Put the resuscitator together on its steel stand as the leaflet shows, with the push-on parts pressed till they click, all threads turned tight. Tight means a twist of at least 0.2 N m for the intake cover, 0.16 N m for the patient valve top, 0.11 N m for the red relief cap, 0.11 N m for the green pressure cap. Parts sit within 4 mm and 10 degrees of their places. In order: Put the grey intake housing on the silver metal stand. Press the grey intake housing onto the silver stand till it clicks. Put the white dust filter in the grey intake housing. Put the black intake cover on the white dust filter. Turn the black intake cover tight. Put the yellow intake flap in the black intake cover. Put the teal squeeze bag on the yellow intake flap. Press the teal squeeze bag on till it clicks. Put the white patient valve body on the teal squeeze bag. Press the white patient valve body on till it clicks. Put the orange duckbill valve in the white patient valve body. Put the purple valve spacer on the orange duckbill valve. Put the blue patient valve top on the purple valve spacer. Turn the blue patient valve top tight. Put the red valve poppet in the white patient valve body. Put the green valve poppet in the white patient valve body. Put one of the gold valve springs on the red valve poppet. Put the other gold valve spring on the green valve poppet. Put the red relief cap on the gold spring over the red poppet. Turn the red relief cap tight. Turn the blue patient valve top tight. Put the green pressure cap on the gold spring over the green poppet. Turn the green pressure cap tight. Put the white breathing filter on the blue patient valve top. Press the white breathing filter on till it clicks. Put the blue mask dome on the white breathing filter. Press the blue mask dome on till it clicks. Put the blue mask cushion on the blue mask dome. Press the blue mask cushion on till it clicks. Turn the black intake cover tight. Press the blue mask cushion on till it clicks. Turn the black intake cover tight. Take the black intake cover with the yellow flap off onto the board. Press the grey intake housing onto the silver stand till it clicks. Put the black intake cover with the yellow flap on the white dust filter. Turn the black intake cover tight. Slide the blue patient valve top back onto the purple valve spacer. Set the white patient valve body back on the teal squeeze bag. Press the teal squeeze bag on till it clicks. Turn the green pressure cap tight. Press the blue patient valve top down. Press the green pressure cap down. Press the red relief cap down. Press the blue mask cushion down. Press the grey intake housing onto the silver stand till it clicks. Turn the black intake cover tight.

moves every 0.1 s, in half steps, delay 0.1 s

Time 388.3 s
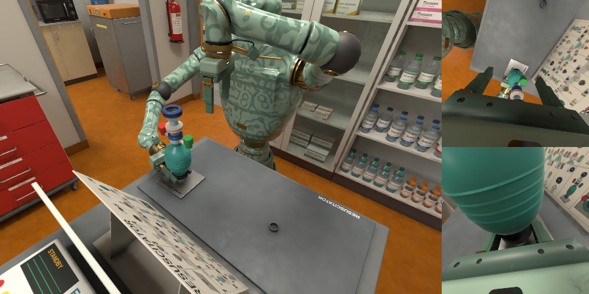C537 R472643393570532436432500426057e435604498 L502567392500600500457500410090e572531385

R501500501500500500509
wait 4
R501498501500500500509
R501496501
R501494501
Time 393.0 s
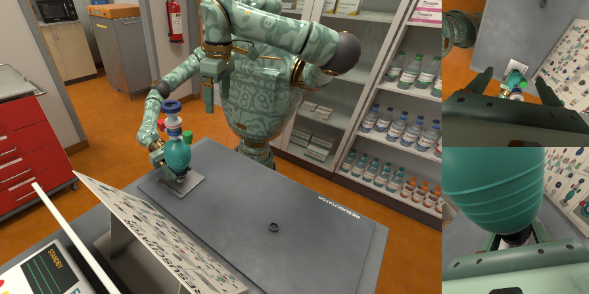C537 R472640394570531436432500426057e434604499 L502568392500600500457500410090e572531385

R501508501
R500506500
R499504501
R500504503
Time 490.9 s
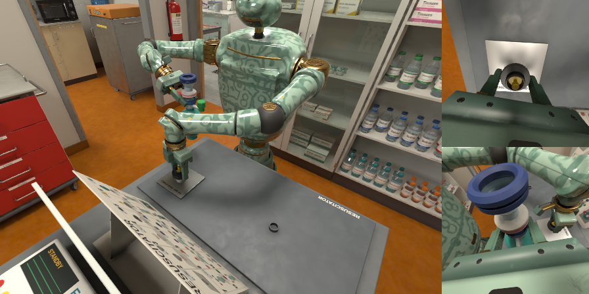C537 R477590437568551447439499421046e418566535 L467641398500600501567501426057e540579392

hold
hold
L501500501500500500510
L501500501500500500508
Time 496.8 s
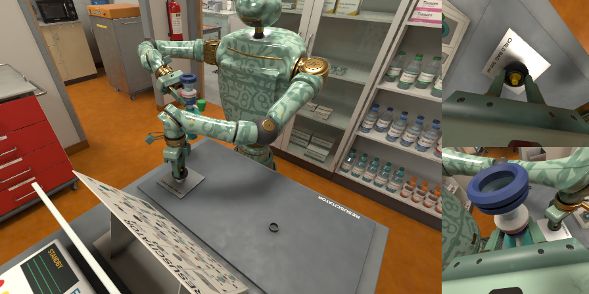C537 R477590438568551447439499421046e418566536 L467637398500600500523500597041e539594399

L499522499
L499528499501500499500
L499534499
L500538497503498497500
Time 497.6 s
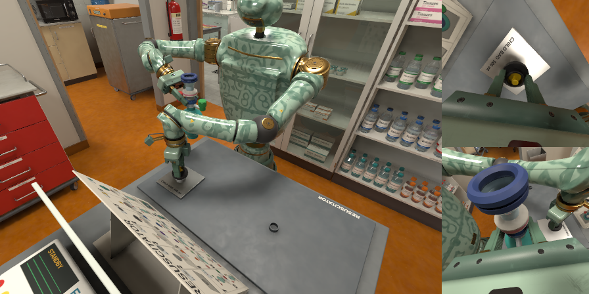C537 R478590438568551447439499421046e418566535 L467637398500600500509500600041e538593399

L497540497500440497500
L497540497501430499500
L499540499501418499500
L499540499500410497500
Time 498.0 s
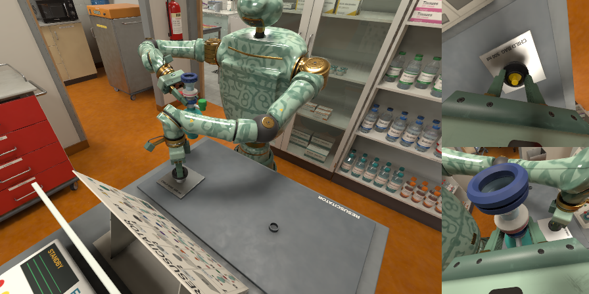C537 R478590438568551447439499421046e418566535 L467637398500600501463500593041e538592399

L499540499500404497500
L499540499499402499500
L499540499499404499500
L499540499500406497500
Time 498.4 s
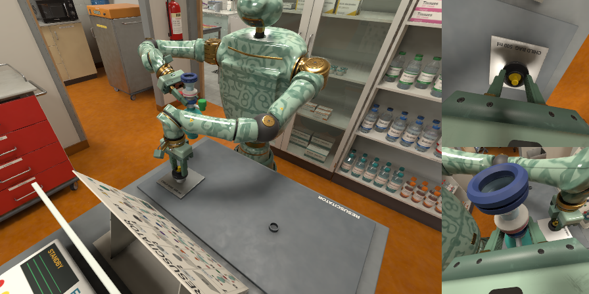C537 R477590438568551447439499421046e418566535 L467637397500600501413500550041e539591398

L499540499500418497500e503504500
L499540499500434497500
L499540499500462497500
hold
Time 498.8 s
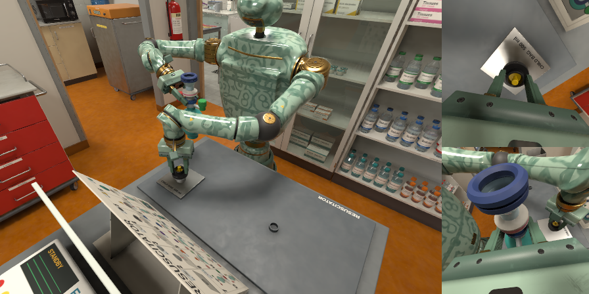C537 R477590438568551447439499421046e418566536 L467637397500600501400500507041e539589397

hold
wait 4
L499534499501498499500
L500528500
L500522500
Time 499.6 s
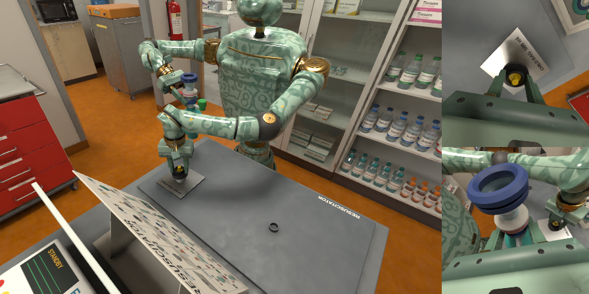C537 R477590438568551447439499421046e418566536 L467637397500600501400500506041e539589396

L500518500499492499500
L500516500499458499500
L500516500499422499500
L500516500500404500500
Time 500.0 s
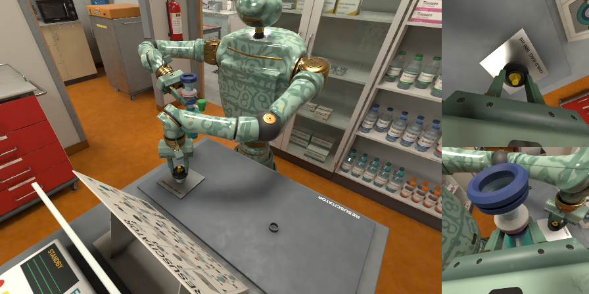C537 R477590438568551447439499421046e418566536 L467637397500600500402500478041e539588396

L499516501500400500500
L499516501501400499500
L499516501501400499500
L499516501499398499500
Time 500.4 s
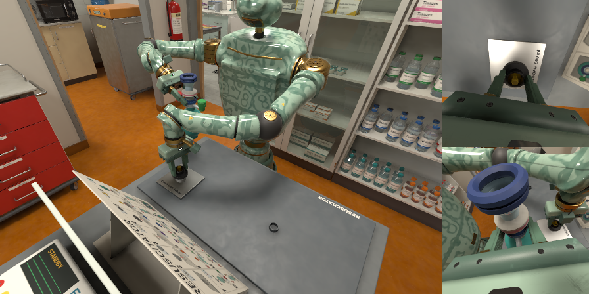C537 R477590438568551447439499421046e418566536 L467637397500600500440500420041e540585395

L499516501499398499500
L499516501500400500500
L499516501500398500500
L499516501500398500500
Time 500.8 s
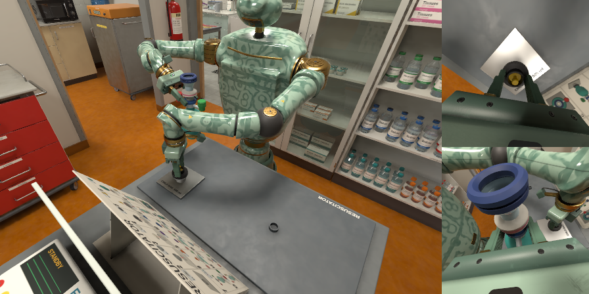C537 R477590438568551447439499421046e418566536 L467637397500600500507500400041e539582394

L499516501500402500500
L499516501500416500500
L499516501500434500500
L499512501500462500500
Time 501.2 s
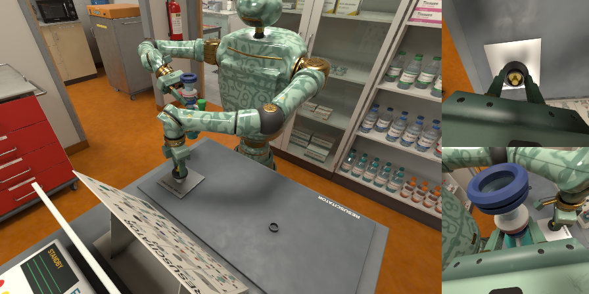C537 R477590438568551447439499421046e418566536 L467637397500600500562500422041e539580393

L499510501
L499506501
L499504501
L499502501
hold
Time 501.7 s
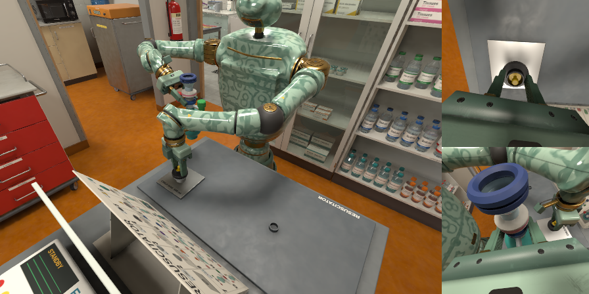C537 R477590438568551447439499421046e418566536 L467637398501600500567500425041e539580393

hold
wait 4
L501498501499498501500
L501494501499506501500
L501494499500546500500
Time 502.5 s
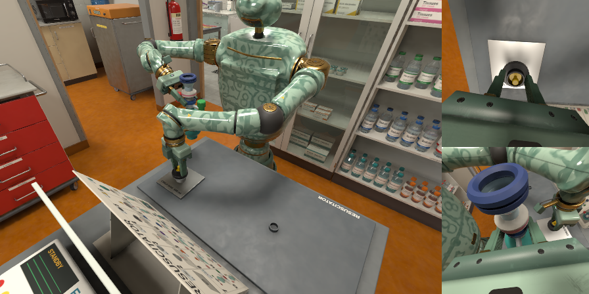C537 R477590438568551447439499421046e418566536 L467637398500600500567500426041e540579393

L501496501500588500500
L501500501500610500500
L501500501501612499500
L500500500501614499500
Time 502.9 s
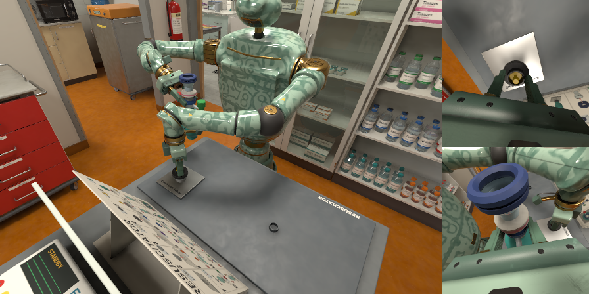C537 R477590438568551447439499421046e418566536 L467636398500600500511500401041e540582394

L501500501500614500500
L503500500500614500500
L503498500500614500500
L501500501500614500500
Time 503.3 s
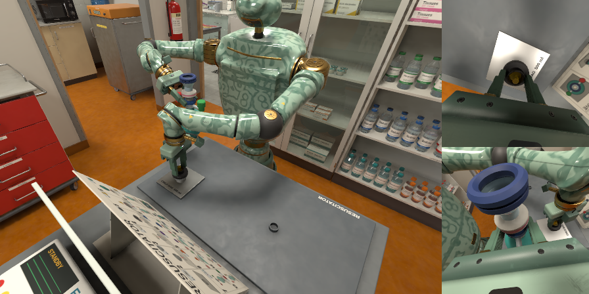C537 R477590438568551447439499421046e418566536 L467636397500600500435500424041e540586394

L499500501500614500500
L500500500500612500500
L501498501500612500500
L501500501500614500500
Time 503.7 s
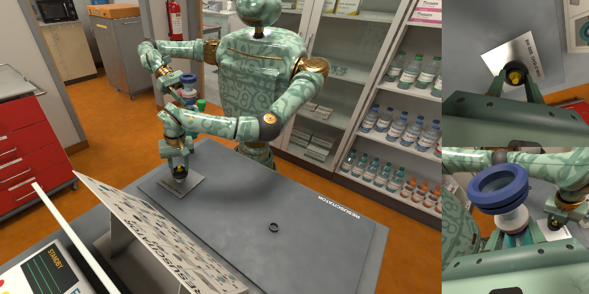C537 R477590438568551447439499421046e418566536 L467636397499600500400499495041e540589396

L501500501500614500500
L500498500500614500500
L501500501500614500500
L501500501500614500500
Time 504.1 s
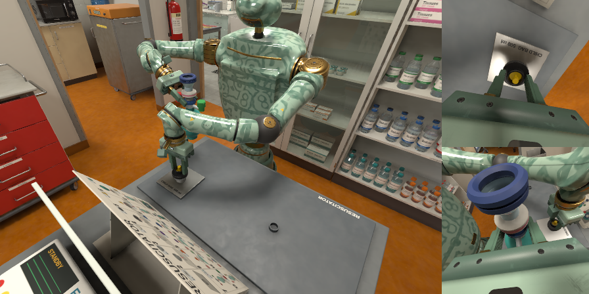C537 R477590438568551447439499421046e418566536 L467636398500600500429500570041e539592397

L501498501500612500500
L501498501500614500500
L500500500500606500500
L500500500500568500500
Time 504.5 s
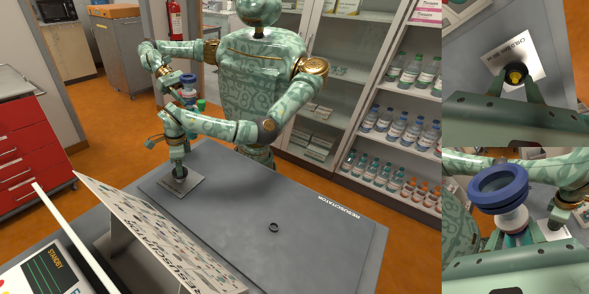C537 R477590438568551447439499421046e418566536 L467636398499600500502500600041e539594399

L501500501500526500500
hold
hold
hold
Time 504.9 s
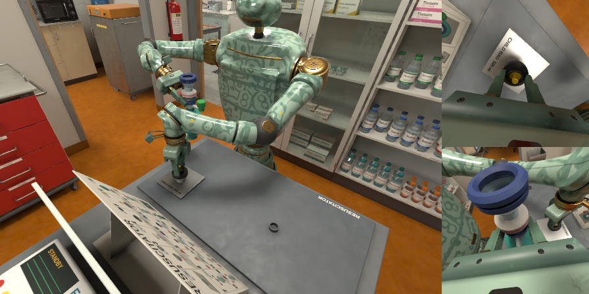C537 R477590438568551447439499421046e418566536 L467636398499600500522500598041e539595399

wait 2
L501502499
L501504499499500499500
L500506500
L501506501
hold
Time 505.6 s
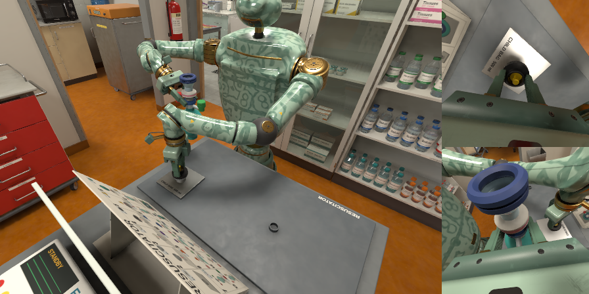C537 R477590438568551447439499421046e418566536 L467637397500600499522500598041e539595399

hold
hold
L500510500501500499500
L500514500501496499500
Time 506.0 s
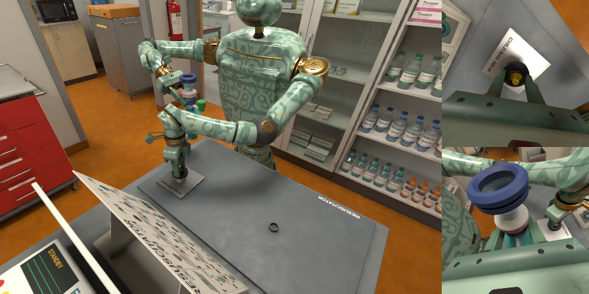C537 R477590438568551447439499421046e418566536 L467637397500600500522500598041e539595400

L500514500501476499500
L500514500500452500500
L500514500499422499500
L500514500499398499500
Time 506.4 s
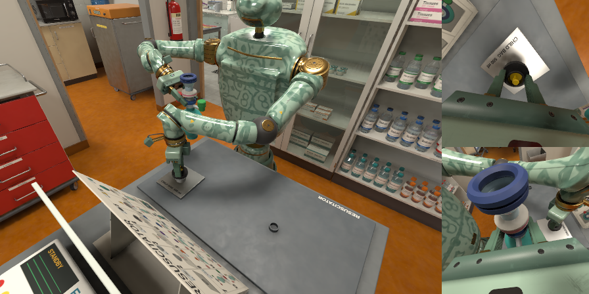C537 R477590438568551447439499421046e418566536 L467637397500600500491500600041e539594399

L500514500499386499500
L500514500500384500500
L500514500499386501500
L500514500497386500500
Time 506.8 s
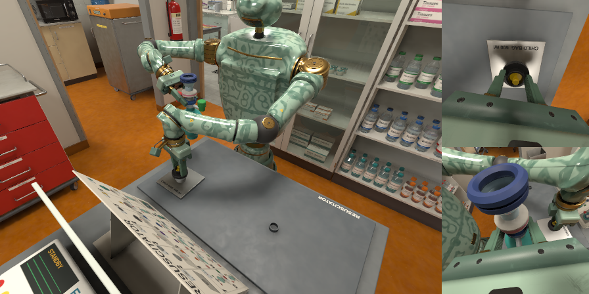C537 R477590438568551447439499421046e418566536 L467637398500600500421500562041e539592398

L500514500499384499500
L499514499499384499500
L500514497499384499500
L500514497499384499500
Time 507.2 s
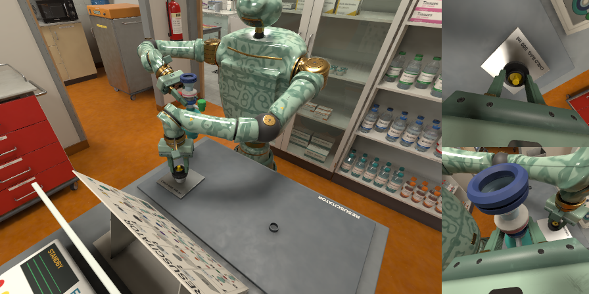C537 R477590438568551447439499421046e418566536 L467637398500600500401500485041e539589396

L500514497499384499500
L501514499499384499500
L501514499499384499500
L501514499499386499500
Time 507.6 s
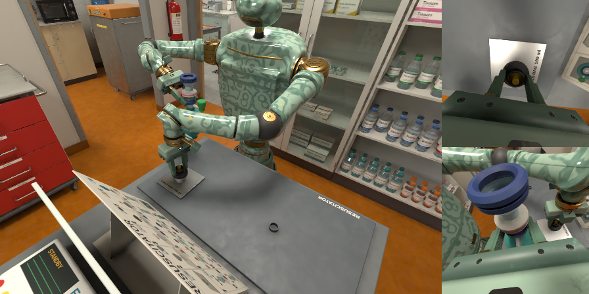C537 R477590438568551447439499421046e418566536 L467637398500600500444500417041e539586395

L501514499499386499500
L501514499499386499500
L501514499499384499500
L501514499500388500500
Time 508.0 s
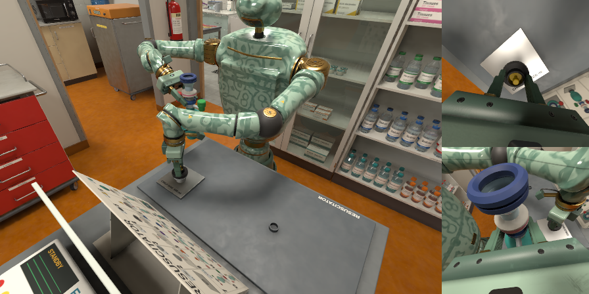C537 R477590438568551447439499421046e418566536 L467637398500600500521500402041e539583394

L501514499500406500500
L501514499499430499500
L501508499499462499500
L501504499499484499500
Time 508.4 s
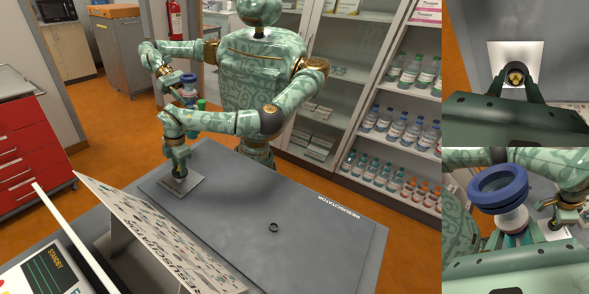C537 R477590438568551447439499421046e418566536 L467637398500600500566500425041e539581393

L503502500
hold
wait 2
L501504499500500500500
hold
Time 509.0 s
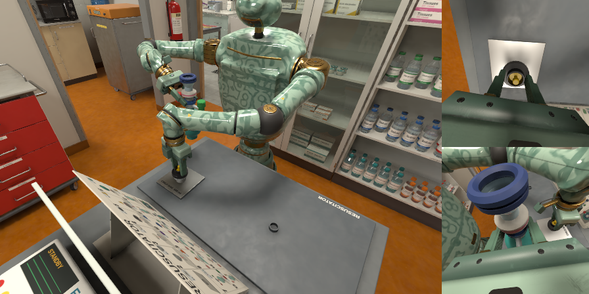C537 R477590438568551447439499421046e418566536 L467636398500600500567500426041e540580393

hold
hold
L503500500500500500524
L503496500
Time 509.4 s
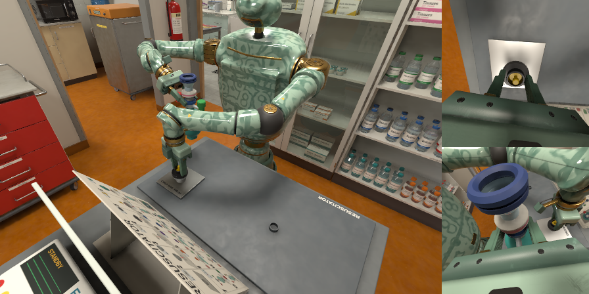C537 R477590438568551447439499421046e418566536 L467637397500600500567500426058e540580393

hold
hold
hold
hold
L500500500500546500500
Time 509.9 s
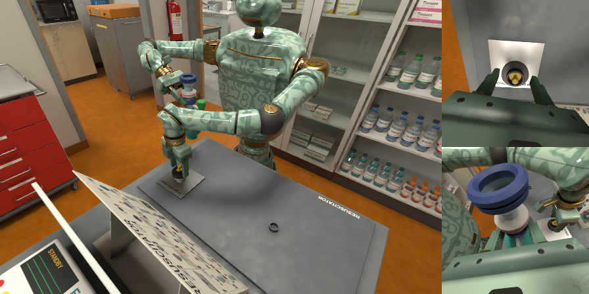C537 R477590438568551447439499421046e418566536 L467636397500600500567500426065e540580393

L500500500500590500500
L501502501500610500500
L501502501500612500500
L501504501500614500500
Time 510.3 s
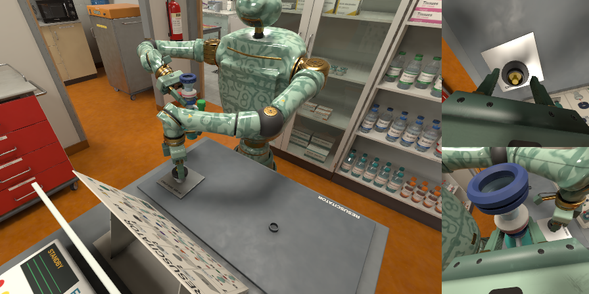C537 R477590438568551447439499421046e418566536 L467636397500600500512500401065e540584394

L500502500500614500500
L501502501501614499500
L501502501501614499500
L501502501500616500500
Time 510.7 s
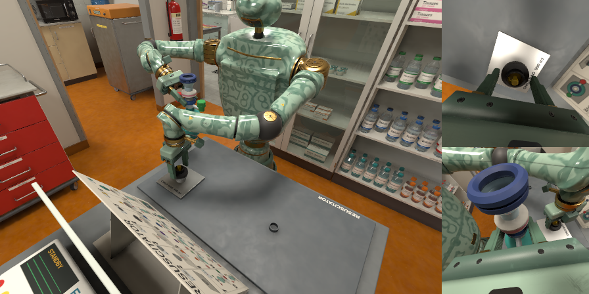C537 R477590438568551447439499421046e418566536 L467637397501600500436501423065e540587395

L501502501500614500500
L501502501500614500500
L500504500500614500500
L501502499500614500500
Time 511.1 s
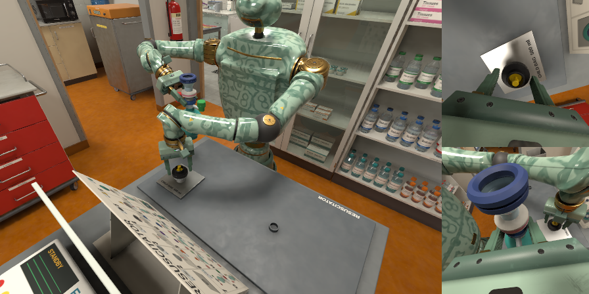C537 R477590438568551447439499421046e418566536 L467638398500600500400500495065e539591397

L503502500501612499500
L501502501503612500500
L500502503501612501500
L501502501500614500500
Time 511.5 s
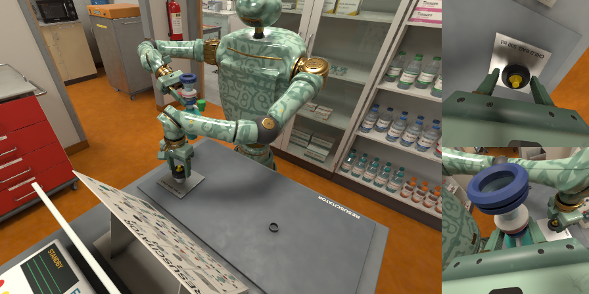C537 R477590438568551447439499421046e418566536 L467638397500600500428500569065e539593398

L500502500500614500500
L500502500501614499500
L501502501501606499500
L501500501500568500500
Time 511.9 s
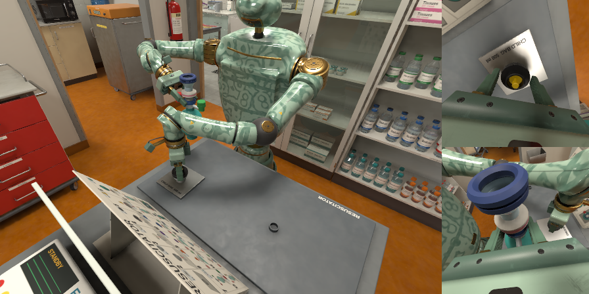C537 R477590438568551447439499421046e418566536 L467639397501600500501500600065e539595400

L501498501501528501500
hold
hold
hold
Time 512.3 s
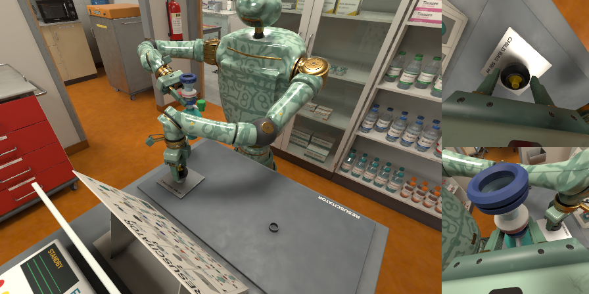C537 R477590438568551447439499421046e418566536 L467639397500600500522500598065e539596400

hold
hold
L500500500499500501497
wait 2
L501500501500500500497
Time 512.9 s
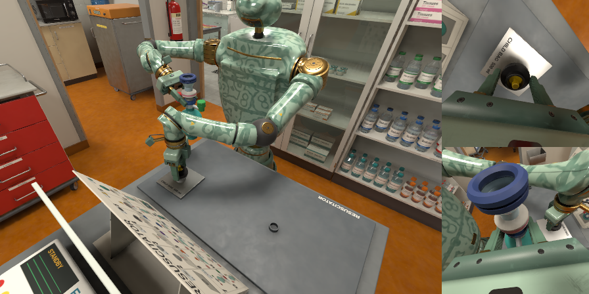C537 R477590438568551447439499421046e418566536 L467639397500600500522500598062e539596400

hold
L501498501500500500497
hold
L500498500500500500497
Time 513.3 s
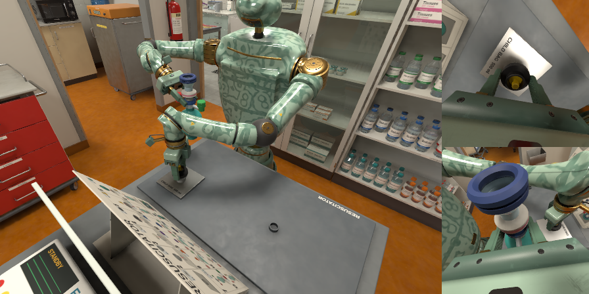C537 R477590437568551447439500421046e418566536 L467639398500600500522500598057e539596400

hold
hold
L501498501
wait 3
L501502501
L500506500500496500500
L500506500500476500500
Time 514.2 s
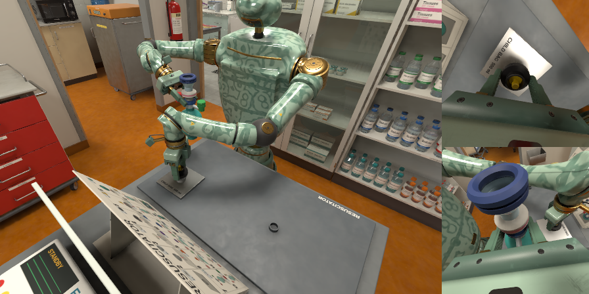C537 R477590438568551447439499421046e418566536 L467639397500600500521500598057e539596400

L500506500500452500500
L500504500500424500500
L500504500499404501500
L500504500497394500500
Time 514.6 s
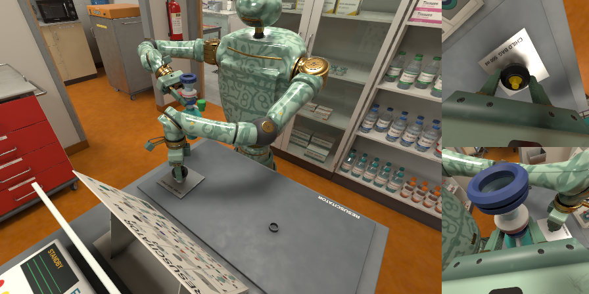C537 R477590438568551447439499421046e418566536 L467639397500600500472500596057e539595399

L500504500500394500500
L500504500500392500500
L500504500499392501500
L500506500497392500500
